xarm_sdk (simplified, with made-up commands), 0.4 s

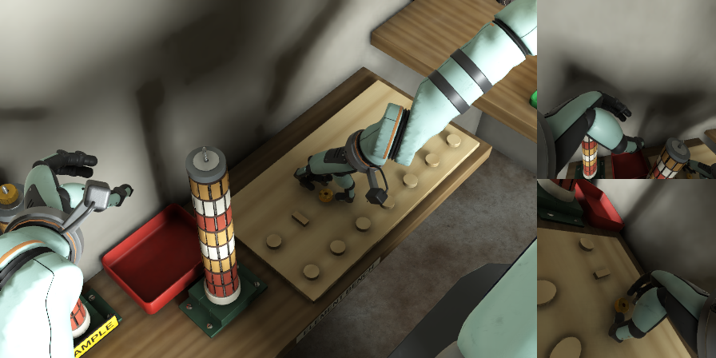R 463 -172 17, 0 0 -100, 94 34 0, 22, tips 14 15 91, 14 63 92, 6 37 62. L 469 181 380, 8 -81 -57, -100 -9 -1, 40, tips 13 -13 104, 18 -65 105, 4 -66 105. Base. Camera 32 378 949, 44 -43 -79, -71 -70 -2
right.set_servo_cartesian([463.3, -171.9, 17.3, 179.9, -0.2, 110.1])
right.set_gripper_position(229)
right.move_thumb(13.8, 15.5, 90.7)
right.move_index(13.6, 62.8, 91.7)
right.move_middle(5.6, 36.9, 62.4)
left.set_servo_cartesian([469.4, 180.7, 380.4, -179.2, -54.9, -85.4])
left.set_gripper_position(418)
left.move_thumb(12.8, -13.2, 104.4)
left.move_index(17.7, -65.0, 105.1)
left.move_middle(3.5, -66.0, 104.8)
base.move(0.0, 0.0, 0.0)

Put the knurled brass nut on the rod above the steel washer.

right.set_servo_cartesian([462.7, -171.9, 10.8, 179.9, -0.2, 110.2])
right.set_gripper_position(169)
right.move_thumb(14.3, 21.5, 90.6)
right.move_index(14.1, 56.8, 91.7)
right.move_middle(5.6, 37.0, 61.8)
left.set_servo_cartesian([469.2, 180.5, 380.5, -179.2, -54.9, -85.4])
left.set_gripper_position(424)
left.move_thumb(12.3, -12.6, 103.9)
left.move_index(17.7, -65.3, 105.1)
left.move_middle(3.5, -66.2, 104.8)
base.move(-0.1, 0.1, 0.0)
